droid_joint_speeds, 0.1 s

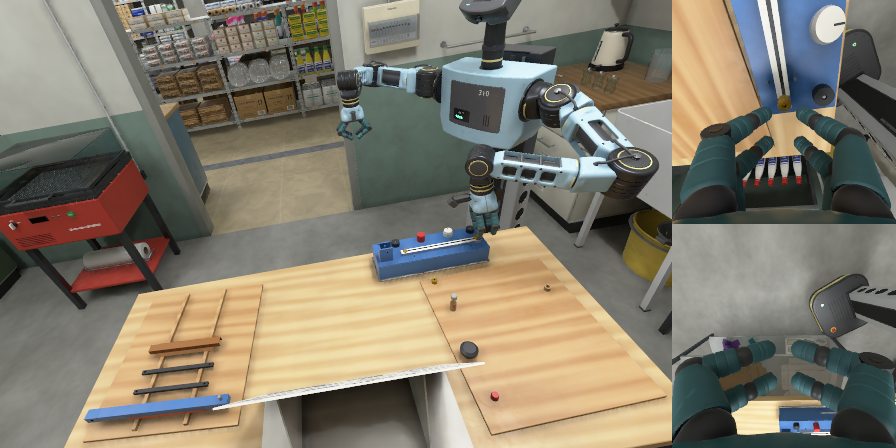R joints 95 87 -81 126 -81 101 70, 362 -340 234, 0 0 -100, -87 50 0, 13, tips 19 -15 109, 19 14 109, -19 15 109, -19 -15 109. L joints 57 62 -64 126 -101 104 -68, 354 239 114, -12 10 -99, -62 -78 0, 24, tips 19 20 131, 19 -20 131, -19 -20 131, -19 19 131. Torso joints 715. Base. Camera 1083 678 770, -39 -70 -60, -81 57 -14

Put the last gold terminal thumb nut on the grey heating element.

[0.00, 0.00, 0.00, 0.00, 0.00, 0.00, 0.00, 0.89, 0.000, 0.000, 0.000, 0.000, 0.000, 0.000, 0.000, 0.000, 0.000, 0.000, 0.000, 0.000, 0.00, 0.00, 0.00, 0.00, 0.00, 0.00, 0.00, 0.78, 0.000, 0.000, 0.000, 0.000, 0.000, 0.000, 0.000, 0.000, 0.000, 0.000, 0.000, 0.000, 0.000, 0.000, 0.000, 0.00]
